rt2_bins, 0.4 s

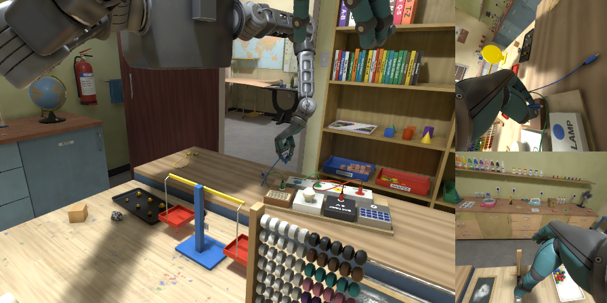R 616 -205 565, 10 44 -89, 98 -19 1, 96, tips 15 -12 123, 21 106 124, 4 106 125, -13 107 122. L 166 367 138, 36 -18 -92, 57 82 7, 1, tips 16 -35 123, 16 -58 125, 7 -45 63, -10 -43 55. Base. Camera 801 -549 539, -69 64 -33, 68 74 2

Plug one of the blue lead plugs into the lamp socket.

0 128 128 128 128 128 128 0 128 128 128 128 128 128 128 128 128 128 128 128 195 113 119 83 80 147 255 128 127 128 128 128 128 128 128 128 128 128 128 128 128 128
